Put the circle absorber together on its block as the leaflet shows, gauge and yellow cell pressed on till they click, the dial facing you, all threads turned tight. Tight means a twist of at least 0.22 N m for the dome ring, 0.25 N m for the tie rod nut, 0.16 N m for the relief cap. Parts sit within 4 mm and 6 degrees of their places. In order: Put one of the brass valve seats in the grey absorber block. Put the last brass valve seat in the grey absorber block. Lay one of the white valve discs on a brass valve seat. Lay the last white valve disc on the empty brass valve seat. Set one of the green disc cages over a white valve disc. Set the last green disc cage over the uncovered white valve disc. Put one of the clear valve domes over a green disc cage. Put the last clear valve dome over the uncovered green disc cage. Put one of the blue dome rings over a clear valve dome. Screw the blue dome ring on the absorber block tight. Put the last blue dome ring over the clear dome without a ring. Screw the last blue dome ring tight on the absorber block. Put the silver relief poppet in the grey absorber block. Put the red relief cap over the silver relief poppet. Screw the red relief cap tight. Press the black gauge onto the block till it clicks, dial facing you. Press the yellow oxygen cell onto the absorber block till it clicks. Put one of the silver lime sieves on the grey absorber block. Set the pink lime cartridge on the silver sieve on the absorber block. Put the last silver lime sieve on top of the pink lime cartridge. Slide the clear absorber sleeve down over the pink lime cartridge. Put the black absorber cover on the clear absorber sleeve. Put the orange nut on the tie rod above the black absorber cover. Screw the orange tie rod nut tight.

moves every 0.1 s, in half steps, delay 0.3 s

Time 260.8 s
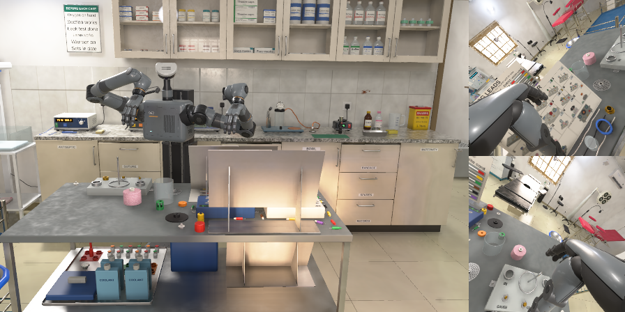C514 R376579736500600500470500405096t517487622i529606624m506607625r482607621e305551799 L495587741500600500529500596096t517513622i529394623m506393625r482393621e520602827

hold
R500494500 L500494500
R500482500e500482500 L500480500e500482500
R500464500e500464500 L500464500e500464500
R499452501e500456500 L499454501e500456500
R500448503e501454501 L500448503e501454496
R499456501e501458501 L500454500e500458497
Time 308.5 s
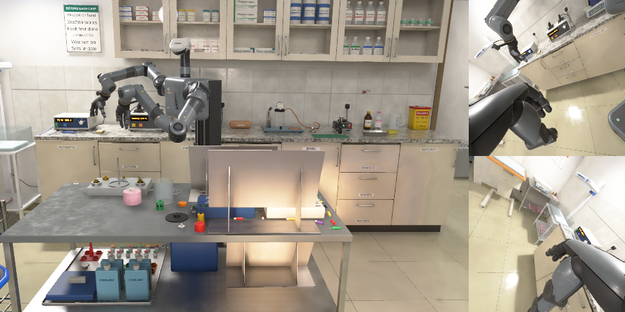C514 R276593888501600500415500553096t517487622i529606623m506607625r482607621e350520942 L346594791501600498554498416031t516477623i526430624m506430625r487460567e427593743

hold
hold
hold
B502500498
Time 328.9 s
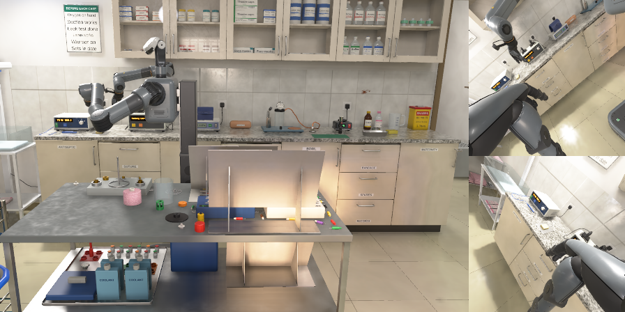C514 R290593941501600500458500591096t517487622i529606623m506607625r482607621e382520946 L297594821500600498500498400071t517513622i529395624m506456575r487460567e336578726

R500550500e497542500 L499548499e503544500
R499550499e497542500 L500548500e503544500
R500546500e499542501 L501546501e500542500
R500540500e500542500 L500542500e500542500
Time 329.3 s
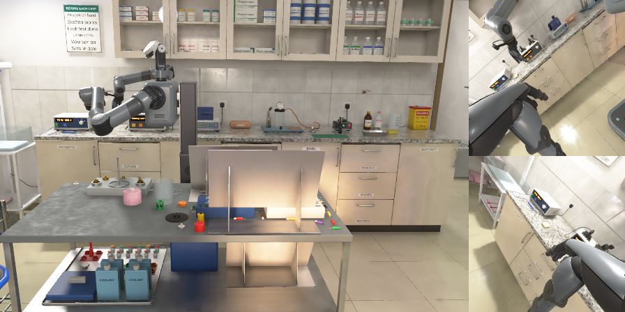C514 R290601941501600500458500591096t517487622i529606623m506607625r482607621e381528946 L297602821500600498500498400071t517513622i529395624m506456575r487460567e336586726

R500538500e501540499 L501540499e500542500
R501542501e500542500 L501542499e500542500
R501542499e501542501 L500542500e499540501
R500538497e500540500 L500538500e499540501
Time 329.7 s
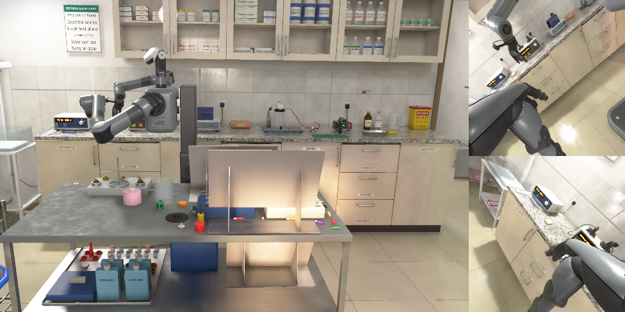C514 R290611941501600500458500591096t517487622i529606623m506607625r482607621e381538946 L297613821500600498501498400071t517513622i529395624m506456575r487460567e336596726

R500540500e500540500 L500540500e499540501
R501540501e500542500 L500542500e500540500
R500538500e500540500 L500540500e499540501
R500532500e503538500 L500532500e499538501
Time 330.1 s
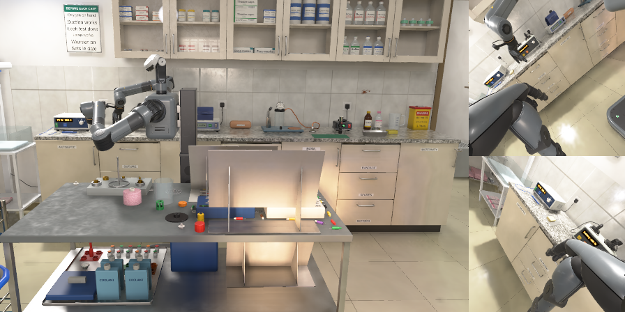C514 R290620941501600500458500591096t517487622i529606623m506607625r482607621e381547946 L297622821500600498500498400071t517513622i529395624m506456575r487460567e336605726

R500526500e504536499 L501522499e496532501
R500512500e501520499 L501512499
L500502500
hold
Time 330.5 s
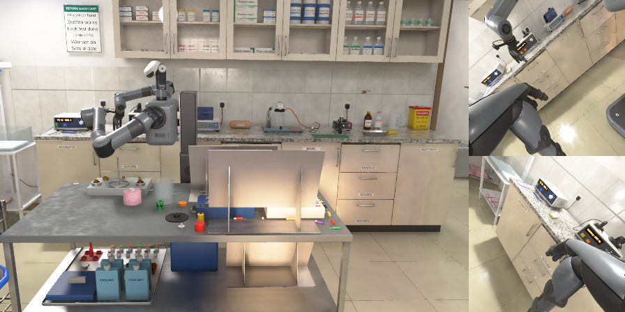C514 R290628941501600500458500591096t517487622i529606623m506607625r482607621e382555946 L297630821500600498500498400071t517513622i529395624m506456575r487460567e336613726

hold
hold
hold
hold
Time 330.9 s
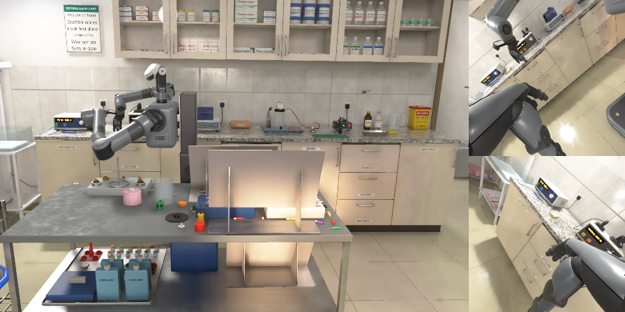C514 R290629941501600500458500591096t517487622i529606623m506607625r482607621e382556946 L297630821500600498500498400071t517513622i529395624m506456575r487460567e336613726

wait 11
L487480484500492500500t500499500i500501500
L474456467500484500500t500498501i500502501
L468440450500478500500
L467434437500472500500t500497501i500502501
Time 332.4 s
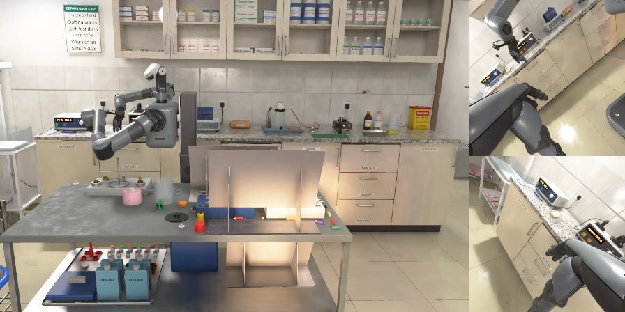C514 R290629941501600500458500591096t517487622i529606623m506607625r482607621e382556946 L297631821500600498500498400071t517513622i529395624m506456575r487460567e336613726

L470430429500470500500
L474432422499470499500t500499500i500503501
L480438416499470499500t500498501
L487444412500470500500t500497501i500502500
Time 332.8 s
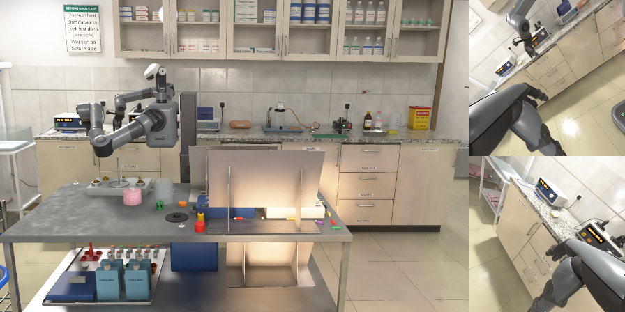C514 R290629941501600500458500591096t517487622i529606623m506607625r482607621e382556946 L290616809500600499520499402067t517510623i529397625m506456575r487460567e338606719

L496448409500470500500t500494502i500502501
L501452407499470499500t500491502i500505502m500500498r500500498
L507460404497472500500t500499500i500501500m500500499r500501500
L511464403497472500500t500498500i500503500r500500499
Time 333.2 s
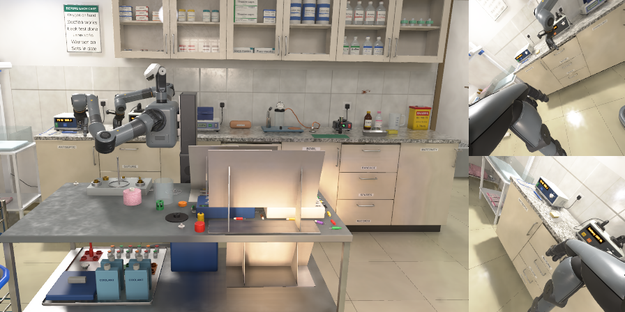C514 R290629941501600500458501591096t517487622i529606623m506607625r482607621e382556946 L286602790500600499542499409063t517508624i528400625m506456575r487460567e347599710

L517468400499470499500t499503499i500497499m500500501r500500501
L523472400500470500500t499499499i500497498
L525478400500470500500i500496498
L530482401499472499500t500497499i500497498
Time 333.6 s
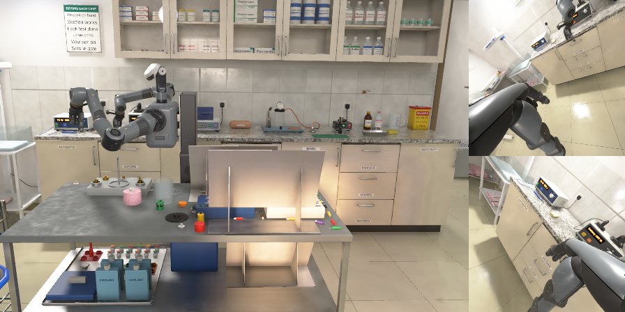C514 R290629941501600500458501591096t517487622i529606623m506607625r482607621e382556946 L288593769500600499561499421055t517503624i528407627m506456574r487460566e361595701

L534486400499472499500t500498500i500497498
L535488401499472499500t500497500i500499498
L538492402499472499500i500496499
L541496402499472499500t500494501i500498500m500500499r500500499
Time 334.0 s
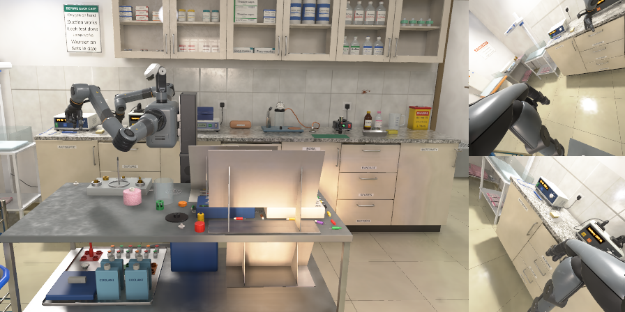C514 R290629941501600500458501591096t517487622i529606623m506607625r482607621e382556946 L294589750500600499575500434054t517502624i528407627m506456575r487460567e372595698

L544500402497472497500t500498500i500498499m500500501r500499500e551520501
L547502402497472497500t500498500i499506499m500500501r500500501e565504498
L549502404499472499500i499506498r500500501e572498500
L551504406499472499500t500498500e565502504
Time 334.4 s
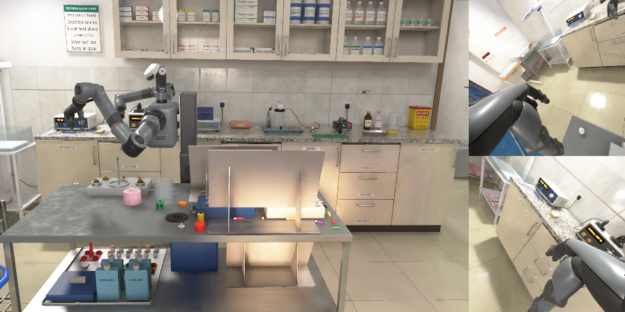C514 R290629941501600500458501591096t517487622i529606623m506607625r482607621e382556946 L304586726500600500589500454051t517497624i528403626m506456574r487460566e386604698

L552508407499472499500i501494499m500500499e562502506
L555510407499472499500t500492500i500501501m500500498r500500498e565500509
L558512407499472499500t500499500i500504500m500500499r500500499e566496511
L559514409499472499500t500498500i500505500e555502513
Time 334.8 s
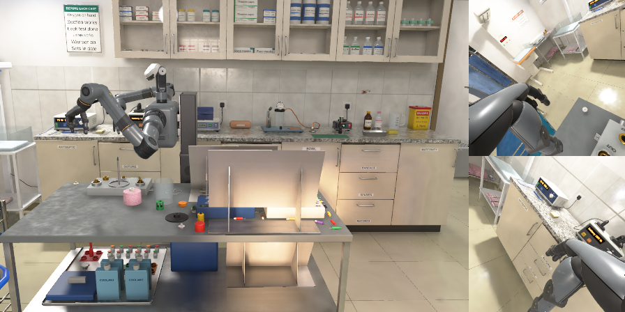C514 R290629941501600500458500591096t517487622i529606623m506607625r482607621e382556946 L314586706500600499596500474046t517496624i527410625m506456575r487460567e400604699

L559514412500472500500m500500501r500500501e542510515
L561516413500472500500t500498500i500504500e549502516
L561520416499472499500i500504500e546500516
L562520417499472499500t500498500e534506515
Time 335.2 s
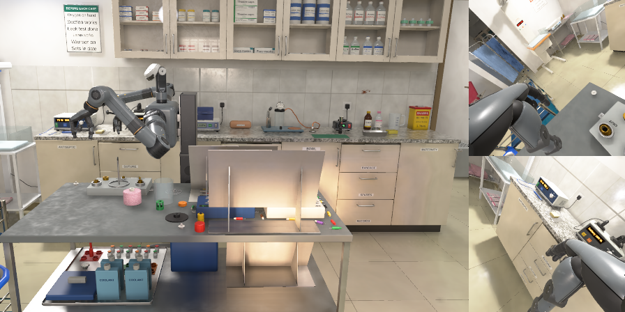C514 R290629941501600500458500591096t517487622i529606623m506607625r482607621e382556946 L327589686500600499600500494041t517492624i527412625m506456574r487460566e413605702

L566520419499472499500t500502500i500499500
L566522422499472499500t500498500i500504500m500500499r500500499
L565524423499474499500t500501500i500501500m500500501r500501500
L568526423500474500500t500498500i500504500m500500501r500501500
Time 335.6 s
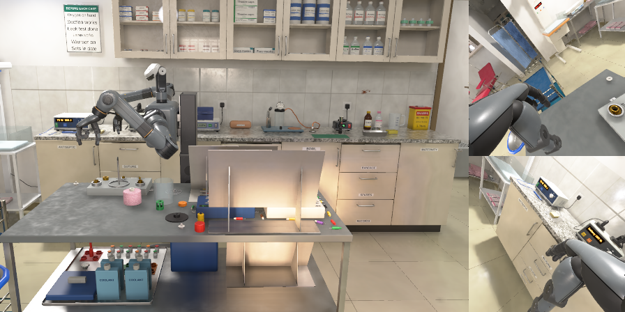C514 R290629941501600500458501591096t517487622i529606623m506607625r482607621e382556946 L341593667500600500599500516038t517491624i527416625m506456575r487460567e421606705

L569528425500472500500t500497500i500503500m500500501r500500501
L570530429499472499500i500504500r500499500
L572530430499472499500i500503500m500500499
L573532432497472500500t500497500i500504500
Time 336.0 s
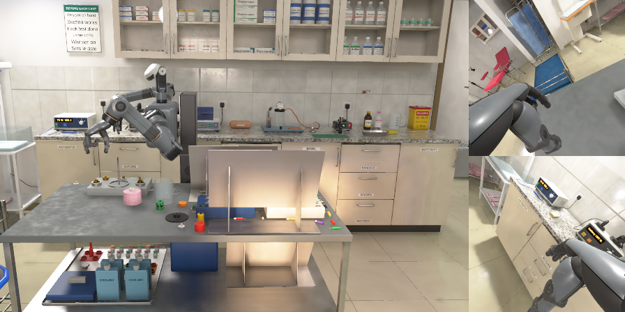C514 R290629941501600500458500591096t517487622i529606623m506607625r482607621e382556946 L355598650500600500593500536036t517490624i527418625m506456576r487460567e425608708

L573534435499472499500
L574536436499472499500t500497500i500503500e517496509
L576538437499472499500t500496500
L579540440499472499500t500497499i500505499
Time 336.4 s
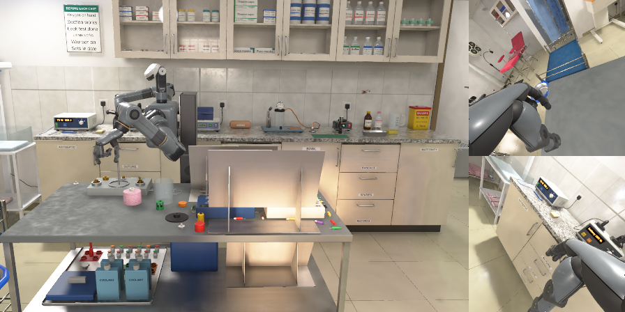C514 R290629941501600500458500591096t517487622i529606623m506607625r482607621e382556946 L372605634500600500584500555031t517487624i526423625m506456575r487459567e428609710

L579540446499472501500t500493499i499509498m500500498r500500498
L580542447499470501500t500497500i500502500m500500501r500501500
L581546452499470499500t500498500i500501500m500500501
L583548456499472499500t500494499i499505499m500500498r500500499
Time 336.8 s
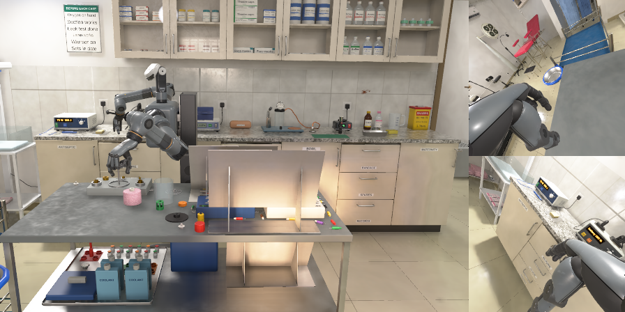C514 R290629941501600500458500591096t517487622i529606623m506607625r482607621e382556946 L389614620500600500570500571024t517483623i526427625m506456575r487459567e430609711

L583548462499470499500t500501500i500499500m500499500r500499500
L584550466499470499500t500497500i500502500m500500499
L587554471499470499500t500500501i500499501m500500502r500500501
L587556477499470499500t500498500m500500501
